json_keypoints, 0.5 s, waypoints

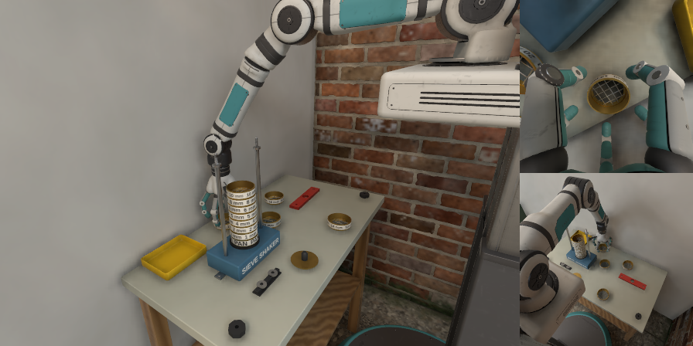R 653 138 49, 0 -1 -100, 100 0 0, 101, tips 0 -58 146, 55 -18 146, 34 47 146, -34 47 146, -56 -18 147. Base. Camera 20 763 543, 56 -74 -37, -81 -59 -4
{"arm": {"points": [653.1, 138.5, 169.1, 592.5, 137.8, 49.3, 713.2, 137.7, 49.0], "thumb": [0.0, -58.3, 146.3], "index": [55.4, -18.1, 146.4], "middle": [34.5, 47.1, 146.2], "ring": [-34.1, 47.4, 146.2], "little": [-55.9, -18.1, 146.6]}, "base": [0.0, 0.0, 0.000]}

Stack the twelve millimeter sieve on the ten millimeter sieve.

{"arm": {"points": [653.4, 138.1, 145.0, 606.3, 137.5, 24.9, 700.7, 137.4, 25.0], "thumb": [0.0, -47.1, 146.4], "index": [43.8, -14.8, 146.4], "middle": [27.3, 37.3, 146.3], "ring": [-27.0, 37.4, 146.3], "little": [-44.3, -14.7, 146.6]}, "base": [-0.1, -0.1, 0.000]}
